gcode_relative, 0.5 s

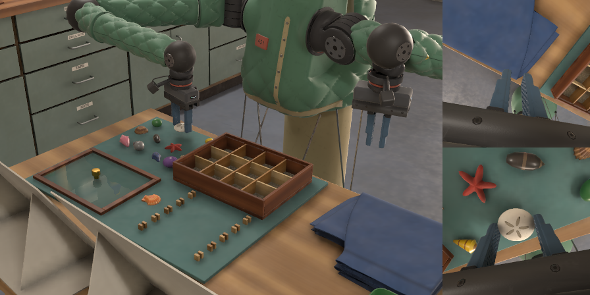R 595 56 51, 0 -1 -100, -9 -100 1, 48. L 582 680 231, 0 0 -100, 38 -92 0, 16. Base. Camera 1597 1263 822, -61 -63 -48, -72 69 0

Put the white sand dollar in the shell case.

T1 G91 G1 X32.6 Y123.2 Z35.2 A-2.2 B1.0 C-10.4 S42.1
T2 G91 G1 X0.4 Y1.0 Z-0.9
